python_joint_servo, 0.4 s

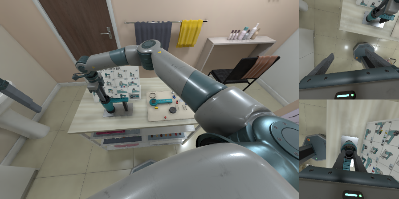R joints 88 0 -103 66 -86 78 -5, 667 86 1025, 0 0 -100, 94 -33 0, 33. L joints -26 131 33 123 121 -72 49, 463 330 1275, 0 0 -100, 0 -100 0, 128. Torso joints 858. Base. Head -24 52. Camera 125 -28 1576, 56 -25 -79, -40 -91 0
right.servo_j([1.545, -0.007, -1.789, 1.149, -1.508, 1.355, -0.082])
right.gripper.move(0.033)
left.servo_j([-0.449, 2.280, 0.578, 2.149, 2.119, -1.252, 0.850])
left.gripper.move(0.128)
torso.move(0.858)
base.move(0.000, 0.000, 0.000)
head.move(-0.416, 0.905)

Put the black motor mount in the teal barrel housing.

right.servo_j([1.535, -0.011, -1.793, 1.141, -1.513, 1.348, -0.084])
right.gripper.move(0.000)
